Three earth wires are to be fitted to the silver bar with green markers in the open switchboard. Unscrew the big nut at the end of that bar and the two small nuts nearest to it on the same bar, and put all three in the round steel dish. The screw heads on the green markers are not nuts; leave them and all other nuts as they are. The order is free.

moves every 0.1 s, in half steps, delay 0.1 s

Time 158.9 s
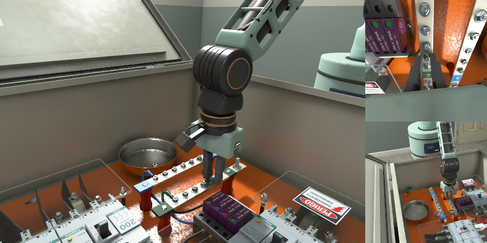C522 R518581357500600500434500575015e579462399

R500494500500612500500
R500494500500612500500
R500494500500614500500
R500496500500614500500
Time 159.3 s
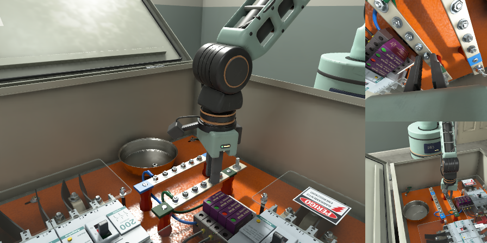C522 R518580357500600500489500599015e583462395

R501498502500614500500
R501498502500612500500e523510470
R501500502501612502500
R500498500501612502500
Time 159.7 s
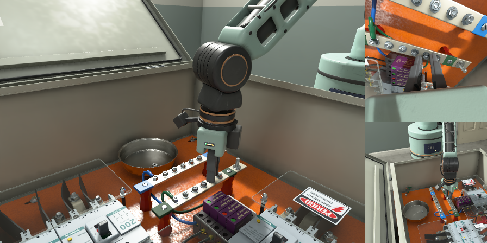C522 R518580357500600500548500588015e586464390

R500500500500614500500
R500498500500614500500
R500500500500614500500
R502500499500612500500
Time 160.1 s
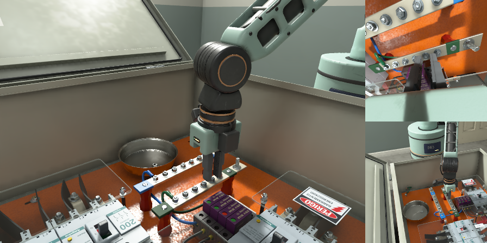C522 R518580357500600500590500544015e589466386

R500502500500612500500
R500504500500612500500
R500504500500610500500
R500506500500588500500
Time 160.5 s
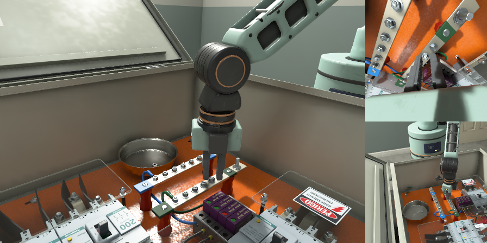C522 R518581357500600500599500484015e592468384

R502506499500560500492
hold
R500502500500504500500
R500500500500460500500
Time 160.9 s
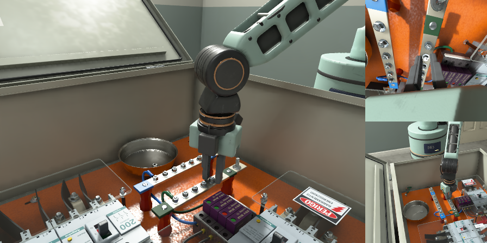C522 R518582357500600500588500453010e593470382

R502498499500414500500
R500498500500380500500
R500498500500366500497
R502498499500360500500
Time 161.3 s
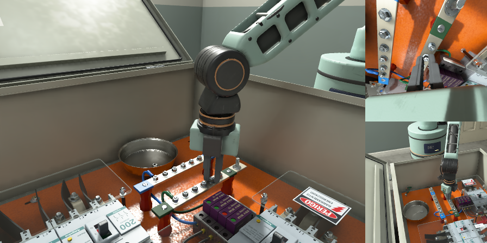C522 R518582357500600501600500494009e590468385

R502498499498360501500
R502498499498358501500
R502498499499358498500
R502498499500358500500
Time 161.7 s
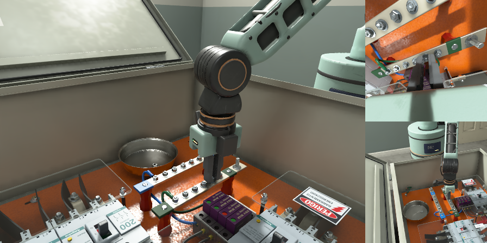C522 R518582357499600500577500564009e587465389

R502498499500360500500
R502498499500360500500
R502498499499360498500
R502498499499358498500e477494530
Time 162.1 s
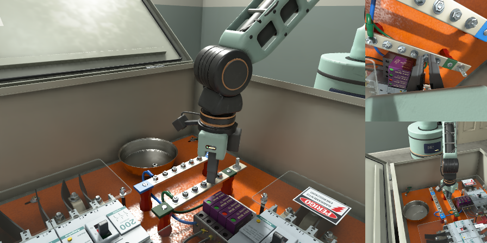C522 R518582357499600500511500599009e583463394

R502498499499358498500
R502498499500358500500
R502498499500364500500
R502498499500394500500
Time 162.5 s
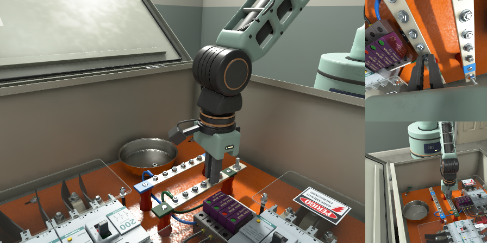C522 R518582357500600500439500579009e579462399

R502498499499430498506
R502498499500464500500
hold
R502498499500494500500
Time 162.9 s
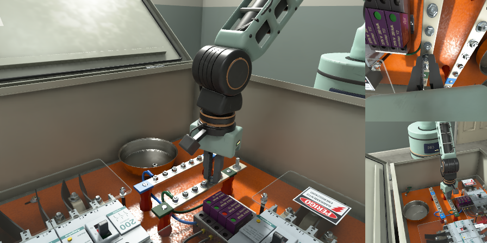C522 R518582357500600500413500549009e578462401

hold
hold
hold
hold
R501498502500538500500
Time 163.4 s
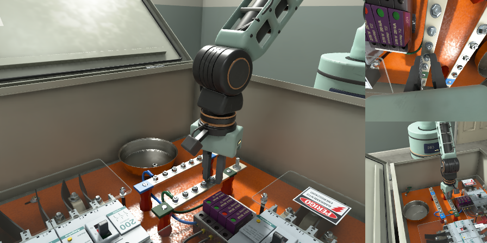C522 R518582357500600500412500548015e578462401

R501496502500576500500
R500494500500610500500
R500494500500622500500
R500494500500626500500
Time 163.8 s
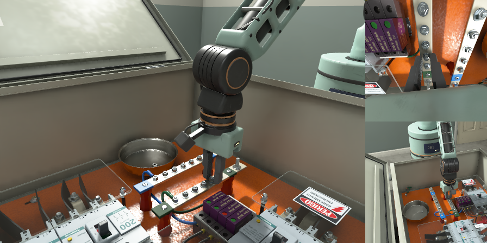C522 R518581357500600500437500577015e580462398

R500494500500626500500
R500494500500626500500
R500496500500624500500
R500496500500626500500
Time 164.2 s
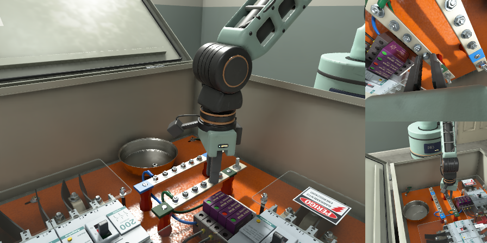C522 R518580357500600500500500600015e584462393

R500498500500626500500
R500498500501626502500
R500500500500626500500
R501500502500626500500
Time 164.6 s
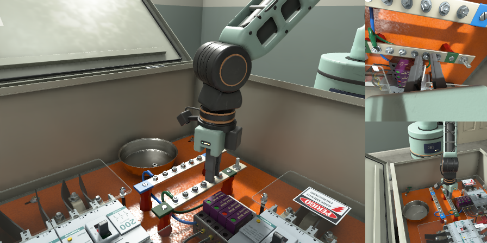C522 R518580357500600500563500578015e587464389

R501500502500626500500
R500500500500626500500
R502500499500626500500
R500502500500626500500
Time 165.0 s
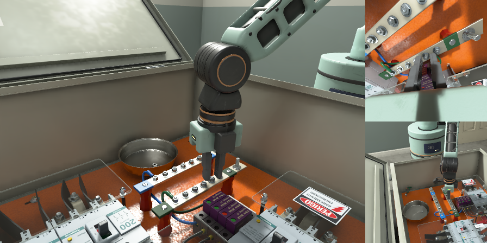C522 R518580357500600500598500521015e590466385

R500504500500620500500
R500506500500596500500
R500506500500564500492
hold
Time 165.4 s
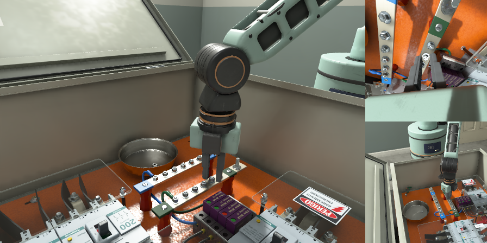C522 R518581357500600500592500461015e592469383

R501502502500504500500
R500500500500460500500
R500500500500416500500
R502498499500382500500
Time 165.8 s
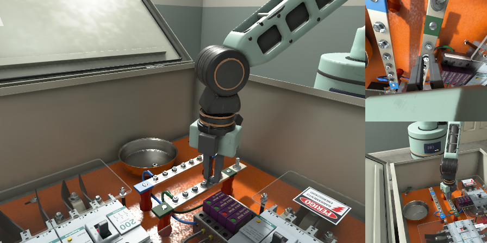C522 R518582357500600500592500462010e592469383

R500498500500366500500
R502498499500360500497e483486519
R502498499500358500500
R502498499500358500500
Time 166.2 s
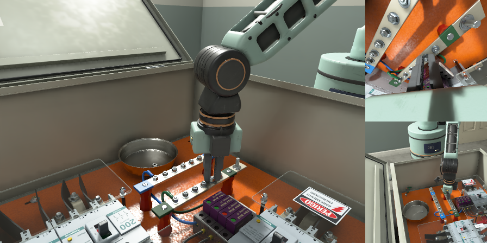C522 R518582357500600500595500531009e589466386

R502498499500358500500
R502498499500360500500
R502498499499360498500
R502498499499360498500
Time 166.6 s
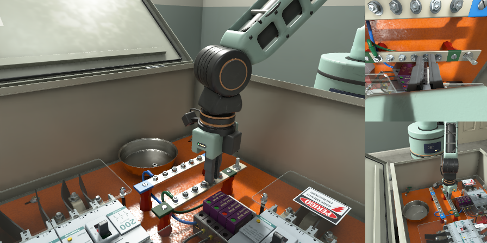C522 R518582357499600501547500588009e586464391

R502498499499358498500
R502498499500358500500
R502498499500358500500
R502498499499358498500
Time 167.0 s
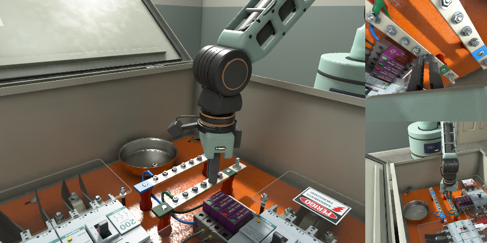C522 R518582357499600500473499596009e581463396

R502498499499364498500
R502498499499394498500
R502498499500430500506
R502498499500464500500
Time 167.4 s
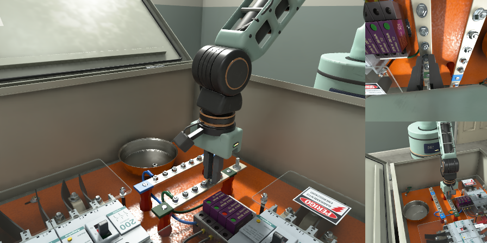C522 R518582357500600500418500558009e578462400

R502498499500484500500
hold
hold
hold
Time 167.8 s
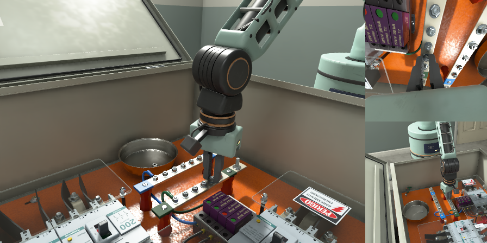C522 R518582357500600500412500548015e578462401

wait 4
R499500503
hold
hold
R501496502500542500500
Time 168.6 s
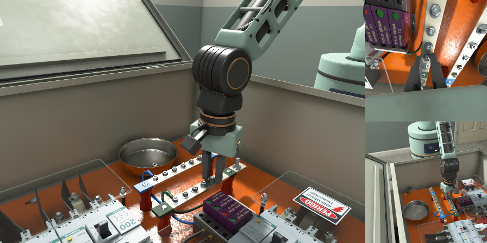C522 R518582357500600500412500548015e578462401

R501494502500586500500
R500494500500622500500
R500494500500636500500
R500494500500640500500
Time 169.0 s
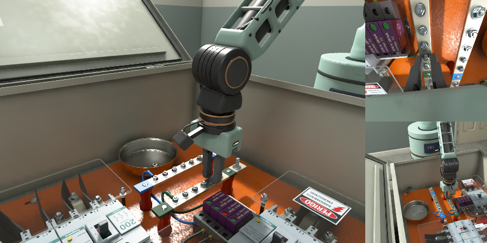C522 R518581357500600500441500580015e580462398

R500494500500640500500
R500494500500642500500
R502496499500642500500
R500498500501642502500
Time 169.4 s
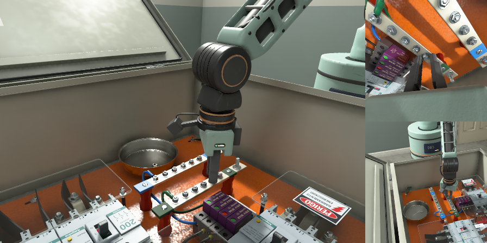C522 R518580358500600500513500599015e584463393

R500498500501642502500
R500500500500642500500
R501500502500642500500
R502500499500642500500
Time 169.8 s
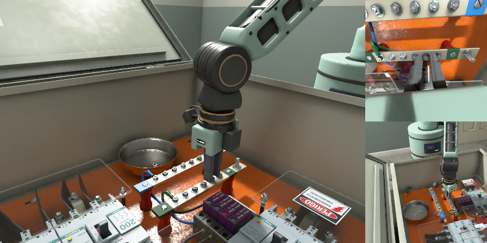C522 R518580357500600500578500562015e588465388

R500500500500640500500
R502502499500642500500
R500504500500636500500
R500504500500608500500
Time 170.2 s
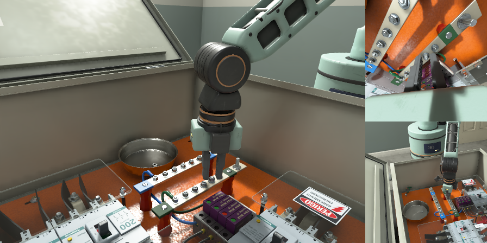C522 R518581357500600500600500491015e591468384

R500504500500570500492
R501504502
R501502502500506500500
R500500500500460500500
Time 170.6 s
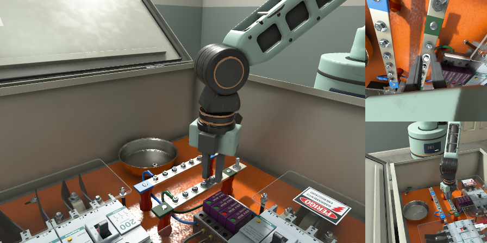C522 R518581358500600500589500453015e593469383

R500500500500416500500e491494510
R500500500500382500500
R500498500500366500500
R500498500500360500497
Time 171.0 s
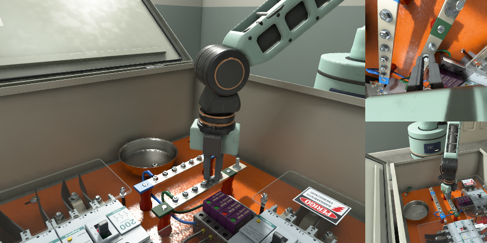C522 R518581358500600500600500494009e591468384

R500498500500358500500
R500498500500358500500
R502498499500360500500
R502498499499360498500
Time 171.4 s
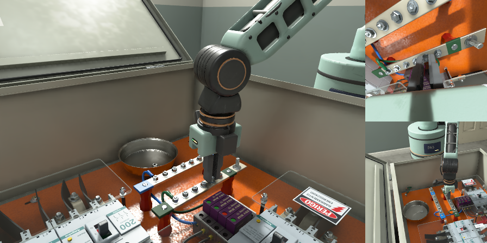C522 R518581357500600501576500565009e587465389

R502498499499360498500
R503498501499358498500
R503498501500358500500
R503498501500358500500
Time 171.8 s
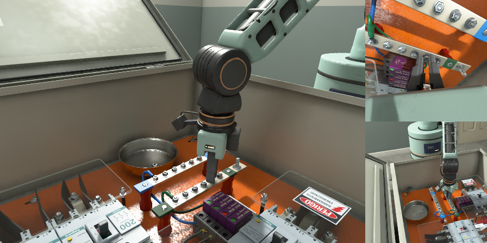C522 R518581357500600500511500599009e583463394

R503498501500358500500
R503498501499360498500
R503498501499366498500
R503498501500394500500
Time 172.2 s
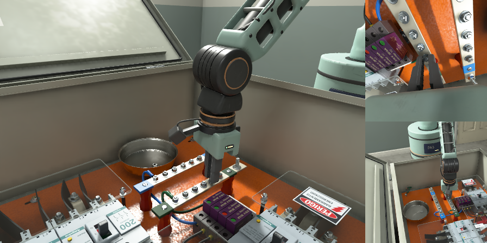C522 R518581357499600500447500585009e580462398

R501498502500428500506
R501498504500462500500
hold
hold
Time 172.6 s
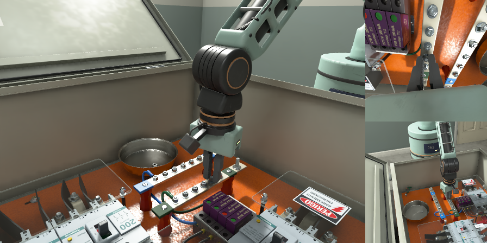C522 R518581357500600499413500549009e577462401

R501498502
hold
hold
hold
R500498500500542500500
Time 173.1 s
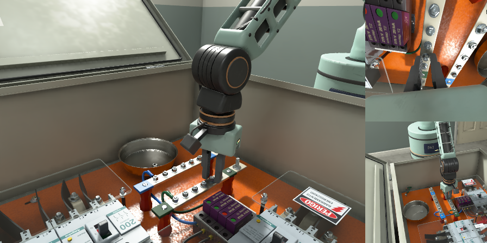C522 R518581357500600499412500548015e577462402

R500498500500586500500
R502496499500622500500
R501494502500636500500
R501492502500640500500
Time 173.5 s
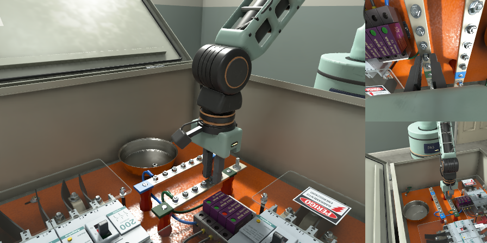C522 R518581357500600500448500585015e580462398

R500492500500642500500
R500494500500642500500
R502498499500642500500
R500498500500642500500
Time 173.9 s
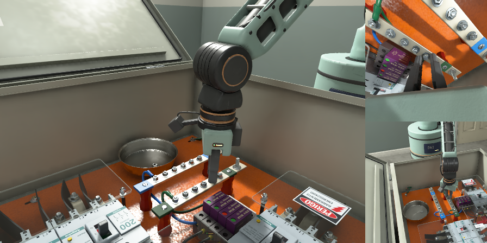C522 R518580357500600500522500598015e584462393

R500500500500642500500
R500500500500642500500
R501500502500642500500
R500498500500642500500
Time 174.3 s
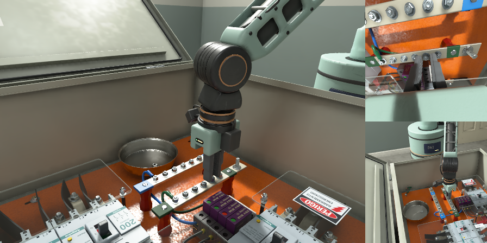C522 R518580357500600500584500555015e588465388

R500498500500642500500
R500500500500642500500
R502504499500636500500e523526470
R500506500500606500500
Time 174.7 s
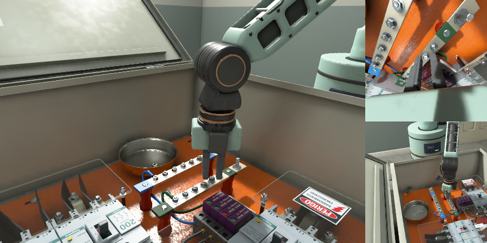C522 R518580358500600500598500481015e592467384

R500506500500570500492
hold
R500502500500506500500
R500500500500460500500
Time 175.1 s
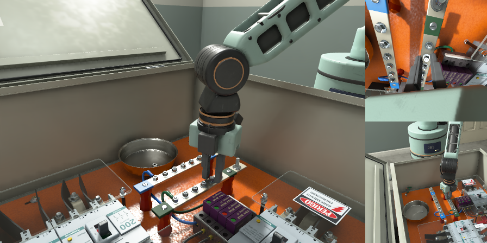C522 R518581358500600500588500453015e593470382

R500498500500416500500
R500498500500382500500
R500498500500366500500
R500498500500360500497
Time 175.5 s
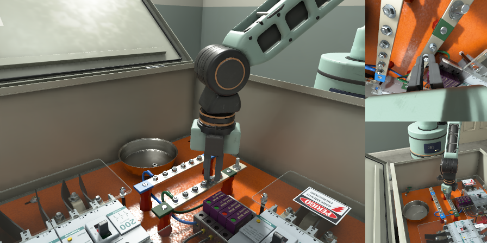C522 R518581357500600500600500503009e591468384

R500498500500358500500
R500498500500358500500
R500498500500358500500
R502498499499360498500
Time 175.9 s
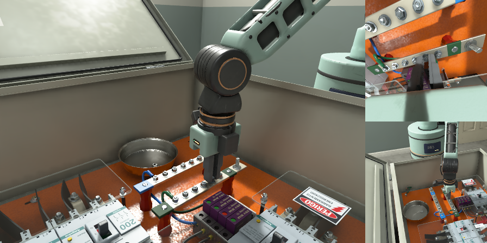C522 R518581357499600500570500571009e587465389

R503498501499360498500
R503498501499360498500
R503498501500358500500
R503498501500358500500
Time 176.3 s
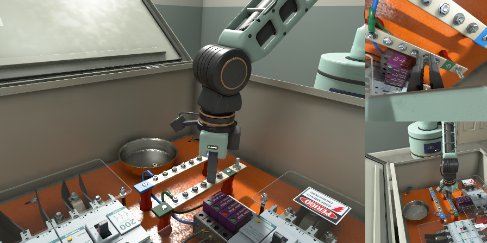C522 R518581357500600500501500600009e583463394

R503498501500358500500
R503498501500360500500
R501498502500366500500
R501498502500394500500
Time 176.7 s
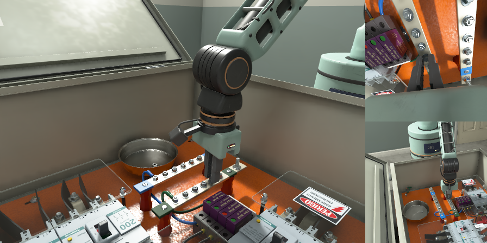C522 R518581357499600500432500573009e579462399

R501498502500428500506
R501498502502462499500
hold
hold
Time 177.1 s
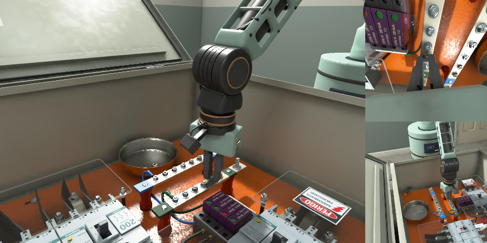C522 R518581357500600500413500549015e578462401

hold
hold
R500498500500542500500
R500498500500586500500
R500496500500622500500
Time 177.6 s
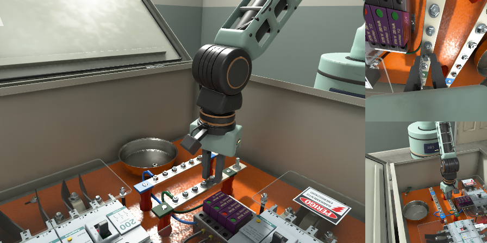C522 R518581357500600500417500556015e578462400

R501494502500636500500e530500464
R500494500498640501500
R503494501500642500500
R500494500500642500500
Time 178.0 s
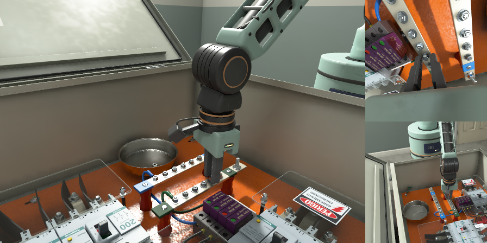C522 R518581357500600500474500597015e583462395

R500496500500642500500
R500498500501642502500
R500498500501642502500
R503500501500642500500
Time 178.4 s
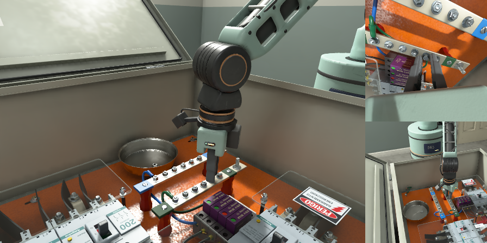C522 R518580357500600500540500592015e586463391

R502500499500642500500
R501500502500642500500
R500500500500642500500
R500500500500642500500
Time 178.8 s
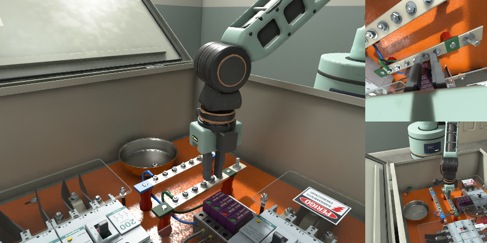C522 R518580357500600500596500529015e590466385

R500502500500636500500
R500504500500606500500
R500504500500570500492
hold
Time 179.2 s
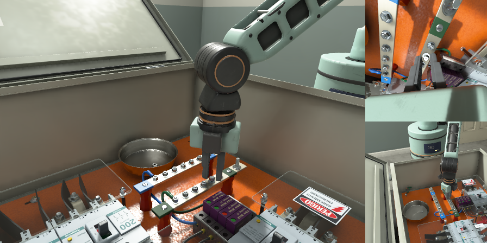C522 R518581357500600500594500466015e593468383

R500502500500506500500
R500500500500460500500
R500500500500416500500
R500498500500382500500
